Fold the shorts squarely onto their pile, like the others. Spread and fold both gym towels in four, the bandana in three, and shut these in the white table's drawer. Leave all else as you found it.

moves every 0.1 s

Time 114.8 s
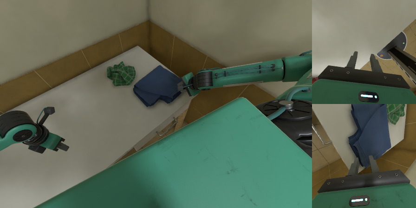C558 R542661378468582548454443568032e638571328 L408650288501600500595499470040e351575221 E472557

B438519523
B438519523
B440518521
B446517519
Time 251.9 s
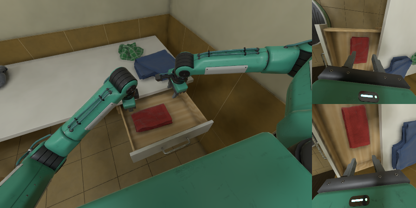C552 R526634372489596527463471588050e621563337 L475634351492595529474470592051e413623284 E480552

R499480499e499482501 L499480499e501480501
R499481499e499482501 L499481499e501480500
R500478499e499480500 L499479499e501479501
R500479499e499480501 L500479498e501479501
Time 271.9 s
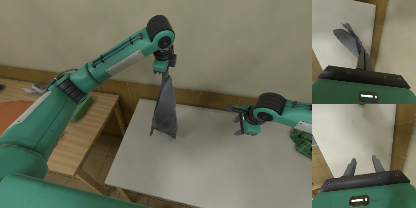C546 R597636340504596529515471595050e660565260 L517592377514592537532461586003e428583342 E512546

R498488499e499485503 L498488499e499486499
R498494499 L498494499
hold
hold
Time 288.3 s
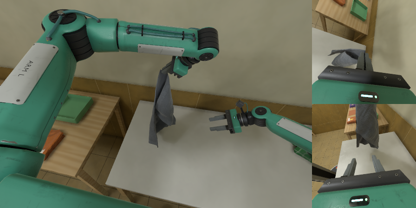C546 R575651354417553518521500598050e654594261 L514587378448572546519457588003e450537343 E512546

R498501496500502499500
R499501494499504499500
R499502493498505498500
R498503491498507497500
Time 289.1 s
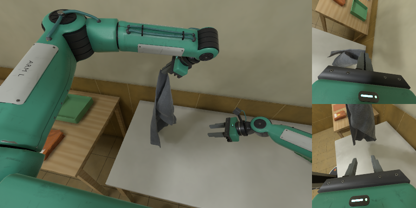C546 R574656347429563532543503590044e658588255 L514587378448572546519457588003e450537343 E512546

R490508486496512495500
R490509486496512495500e501482509
R489509486496512494500e499480514
R487509487496512495500e497491512
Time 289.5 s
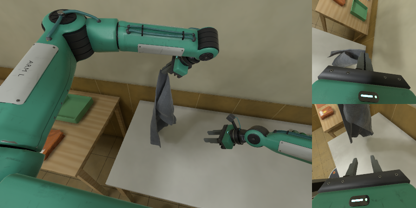C546 R570660341441570540559504581041e659580258 L514587378448572546519457588003e450537343 E512546

R486509487496512495500e496508505
R485509488496512495500e495520501
R484509489496512495500
R483510490496513494500 L499499498
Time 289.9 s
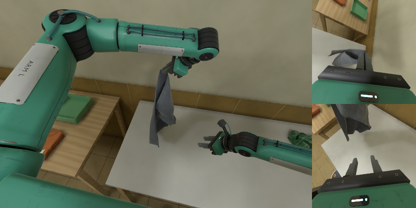C546 R563665336454576545573504568041e657587258 L514587378448572546519457588003e450537343 E512546

R483510491497513494500
R482510492497513495500
R481510492497513495500
R478510493499512497500
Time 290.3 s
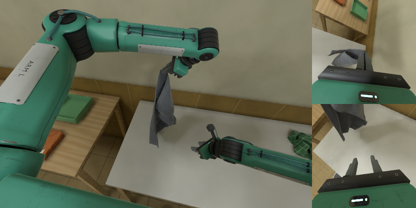C546 R556670333469582549585500553041e652599261 L514587378448572546518457588003e450537343 E512546

R476509494503511500500
R472509493505511502500
R467510492506511502500e475536506
R465510493506510502500
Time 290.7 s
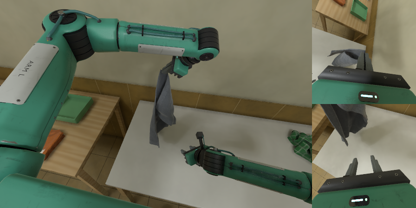C546 R543674331476577560593499538041e642614264 L514587378448572546519457588003e450537343 E512546

R463510493506510502500
R464511493506510502500
R467511494506510502500
R470511497506509502500e465529502
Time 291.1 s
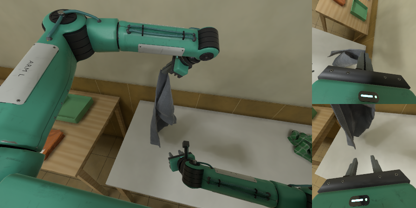C546 R528679328484571569597500523041e628630263 L514587378448572546518457588003e450537343 E512546

R472510501505508501500e466524504
R473511508504508501500e465520506
R473511514504508501500e464518508
R476510517504506500500e467514509
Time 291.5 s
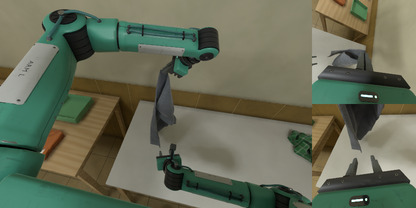C546 R517684333491566575599500511041e612640266 L514587378448572546518457588003e451537343 E512546

R480509518504505500500e471510509
R484506516503504500500
R488504513502504500500
R492503509
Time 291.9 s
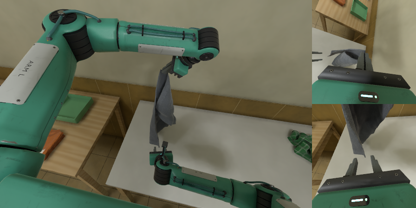C546 R510687340497563578600499505041e601644269 L514587378448572546518457588003e451537343 E512546

R495502505501501501500
hold
hold
R500499499
hold
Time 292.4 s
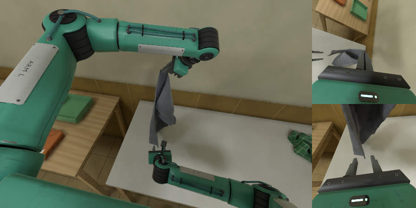C546 R509688341496562578600500504041e599644269 L514587378448572546518457588003e451537343 E512546

R500501501
R500505506
R499508510
R499509512
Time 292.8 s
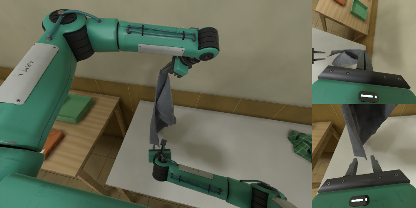C546 R509691345496562578600500504041e598644270 L514587378448572546518457588003e451537343 E512546

R499509512
R499509511e494497508
R499509511
R499508512
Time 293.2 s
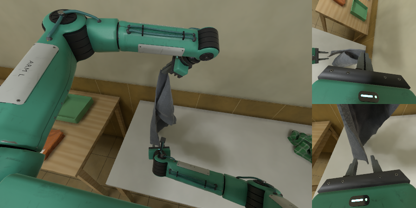C546 R509695350496562578600500504041e596644272 L514587378448572546518457588003e451537343 E512546

R500508512
R499509511
R500508509
R500503504
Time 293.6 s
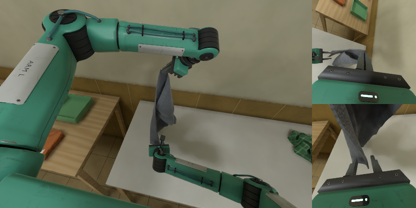C546 R509699355497562578600500504041e593644273 L514587378448572546518457588003e451537342 E512546

R500500500
hold
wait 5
R500499499500500500494
hold
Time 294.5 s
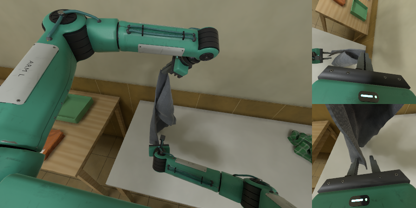C546 R509699355496562578600500505035e593644273 L514587378448572546518457588003e451537343 E512546

R500499499500500500494
hold
R500499499500500500494
hold
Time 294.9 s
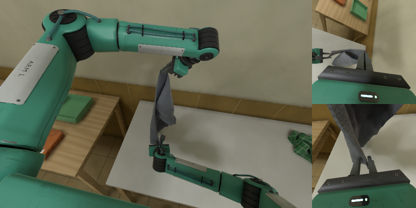C546 R509699355496562578600500505023e593644273 L514587378448572546518457588003e451537343 E512546

R499499499501500500494
hold
R500499499500500500494
hold
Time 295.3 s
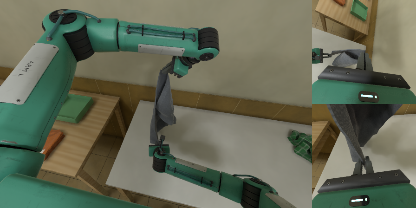C546 R509699355496562578600500504011e593644273 L514587378448572546518457588003e451537343 E512546

R500499499500500500497
hold
R500499499500500500497
hold
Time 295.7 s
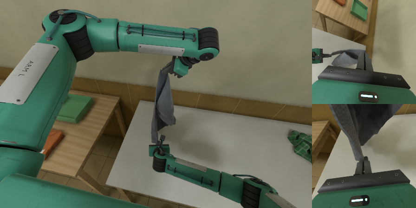C546 R509699355496562578600500505003e593644273 L514587378448572546518457588003e451537343 E512546

hold
hold
hold
R500499499500500500504
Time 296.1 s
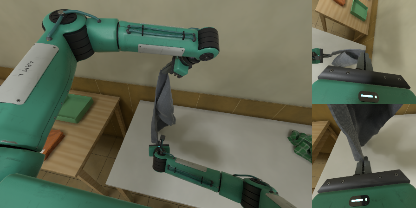C546 R509699355496562578600500504003e593644273 L514587378448572546518457588003e451537343 E512546

hold
hold
hold
hold
R500498497 L500499500e501496499
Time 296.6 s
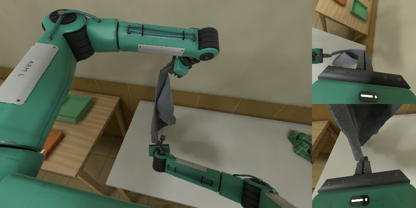C546 R509699355496562578600500504003e593644273 L514587378448572546518457588003e451537343 E512546

R500497495499500500500 L501499501500501499500e502493498
R500495491497501500500 L503498503500501498500
R501492488496501500500 L504497506500501497500
R502490485495501500500e507496502 L505497509499501496500
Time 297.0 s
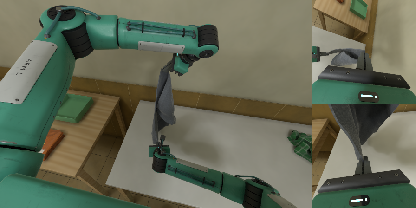C546 R509696351497566575600501503003e594644273 L516586381451574547518456588003e451535342 E512546

R503488482494501500500 L506498511499502495500
R503485478492501500500 L508499513500503494500
R503483475491501500500 L510499514500503493500
R504481474491502501500 L511499514499502493500
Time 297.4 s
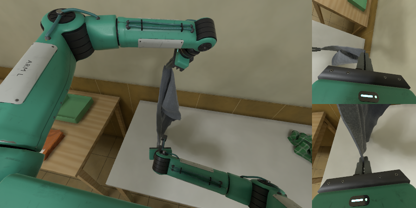C546 R511690341498574567600501502003e598643272 L520586387460578547518456588003e450537342 E512546

R505480475491502501500 L511499513499502494500
R506480476491502500500e508496502 L512500513499503494500
R506479476491502500500 L512502513499503495500
R507479476491502500500 L512503512500502495500e507503500
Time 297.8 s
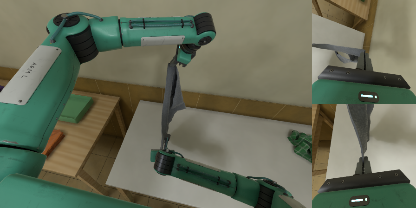C546 R513681331499583556600502499003e602642271 L525587394468582547517457588003e452539343 E512546

R507478477491501500500 L512503512500502495500
R508478477491501501500 L512503510499502495500
R508478478491502501500 L513504509499502495500
R508477479491502500500 L513505509500502495500
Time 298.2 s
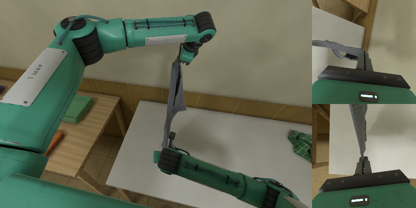C546 R517671321499590544600503496003e604641271 L531589399476585547517456588003e455541343 E512546

R508476480491502500500e503496504 L513505509500502495500
R509476481491502500500e503495505 L512505508500501496500
R509475481491502500500 L512506507500501496500
R509475481492501500500 L513508506499502496500
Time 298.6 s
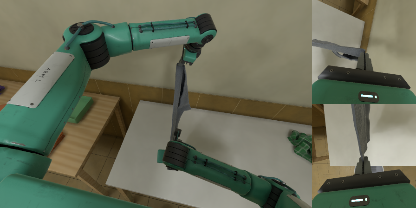C546 R521660313499595531600503494003e605640272 L537593403482587546516456588003e459544343 E512546

R509475482492501500500e505491510 L513508506499502496500
R510475483491502500500e511481519 L513508504500502495500
R510474484491502501500e514475523 L513508503500502495500
R510473485491501501500e516472523 L512509502500501496500
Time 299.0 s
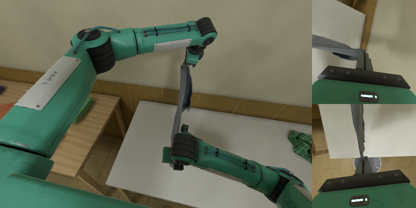C546 R526649306499598519600503491003e609633278 L543597405489588546516456589003e462548343 E512546

R511473485491501500500e515470522 L512509502500501496500
R511473485492502500500e516468521 L513509501500502496500
R510473486492502500500e517466520 L513509501499502496500
R510473487491501501500e518464518 L512509501499501496500
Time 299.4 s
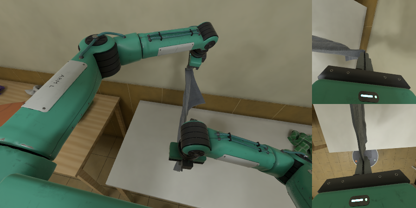C546 R531637301499600507599502489003e616619288 L549602406495589545515457589003e465551343 E512546

R511472488491501501500e519461515 L512510501500501496500
R512472489491502500500e520459513 L512511500500501496500
R512472489491502500500e520457511 L512510499500502496500
R511473489491501500500e520456508 L511510497500502496500
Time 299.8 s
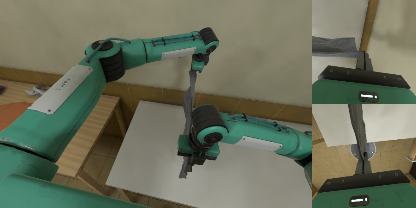C546 R536625296498600494599501487003e624601294 L554607407501590544515456589003e468555343 E512546

R511473490492501500500e521457504 L511510496500501496500
R510476492493501501500e518461500 L510508496500501497500
R508480493493501501500e516467498 L508507496500501498500
R506483495494501500500e512476498 L506505496500501498500
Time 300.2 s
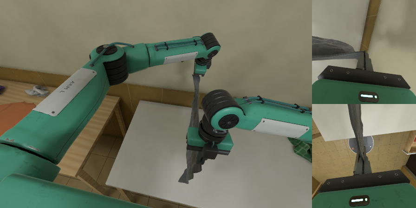C546 R541615294497599484599501485003e631584295 L559611405505590543515457589003e470558342 E512546

R504487496496501500500e507482498 L504504497500500498500
R502492497e506485498 L502503498500500498500
R501495498499501500500e504488498 L500501499
Re503494498
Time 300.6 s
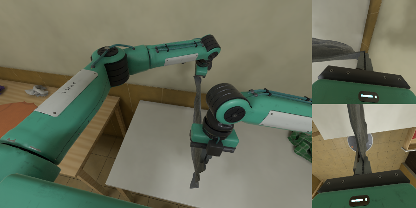C546 R543612293497598481599500484003e634576294 L560612405507590543514457589003e471559342 E512546

L499499499
R498499499
hold
hold
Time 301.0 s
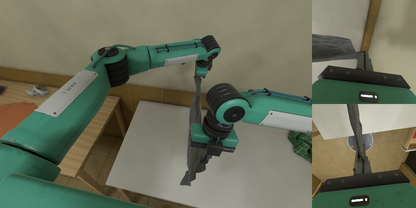C546 R542613293497598481599500484003e634576294 L560612405507590543514457589003e471559342 E512546

R499500498 L498500500
R499505498e501506499 L498504499e504507499
R498512498e500513500 L498511499e504513499
R498517499e499520501 L499517499e504520499
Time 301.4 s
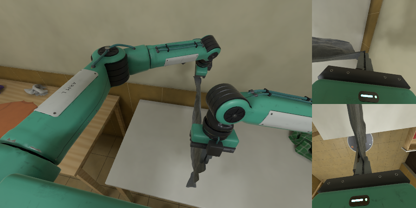C546 R543612293497598481599500484003e634575295 L560612405507590543514457589003e471558342 E512546

R499521499e500523500 L499521500e504524499
R499526499e501526499 L499526500e503527499
R499527499e500526499 L498526499e503527499
R498525498e500525499 L498524498e503526499
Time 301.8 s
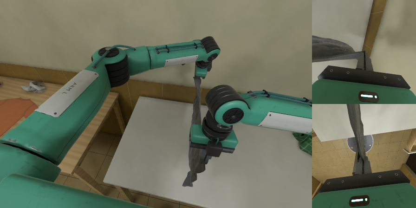C546 R543614293497598481599500484003e634575294 L560614405507590543514457589003e471558342 E512546

R498521498e500523500 L498521499e503525499
R498519498e500522500 L499519499e504524499
R499521499e500523500 L499520499e504524499
R499522499e500524499 L499522499e503524499
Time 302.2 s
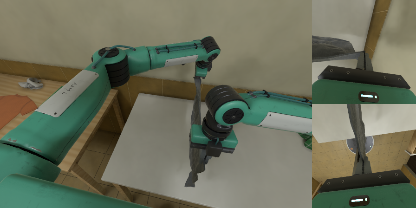C546 R543614293497598481599500484003e634576294 L561614405507590543514457589003e471559342 E512546

R499520499e500522500 L498520500e503523499
R499520498e500521500 L498520500e503523499
R498522498e500523500 L498521499e503524499
R498521499e500523500 L499521499e503524499
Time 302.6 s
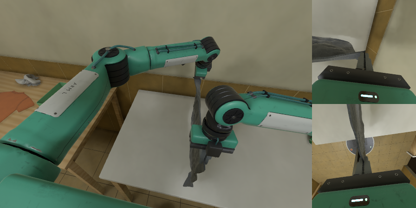C546 R543614293497598481599500484003e634576294 L560614405507590543514457589003e471559342 E512546

R499518499e500521500 L499517499e503522499
R499512499e500516501 L499511499e503517500
R499506498 L498505499e504511500
hold
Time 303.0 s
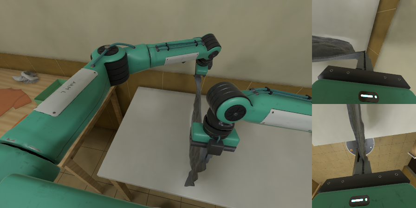C546 R543612293497598481599500484003e634575294 L560611405507590543514457589003e471559342 E512546

hold
hold
hold
hold
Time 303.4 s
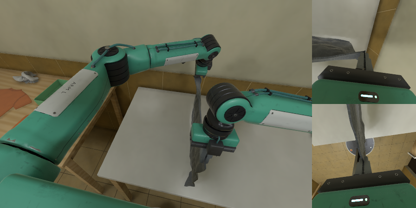C546 R543612293497598481599500484003e635576294 L560612405507590543514457589003e471559342 E512546

hold
L499499499
hold
R498499499
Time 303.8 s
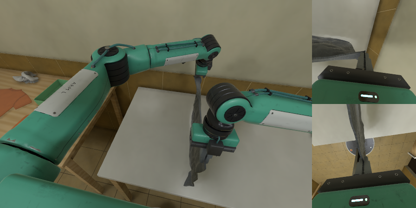C546 R543612293497598481599500484003e635576294 L560612405507590543514457589003e471559342 E512546

hold
hold
hold
hold
R498501499 L498501499
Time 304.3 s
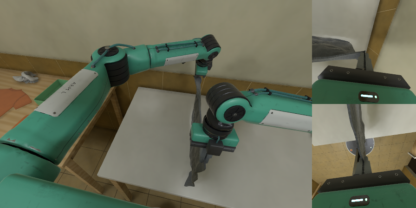C546 R543612293497598481599500484003e634576295 L560612405507590543514457589003e471559342 E512546

R497503499 L498503500
R495506499501501499500 L498506500501501500500
R493509500502501499500 L498509500
R491513501502501500500 L497513501500501500500
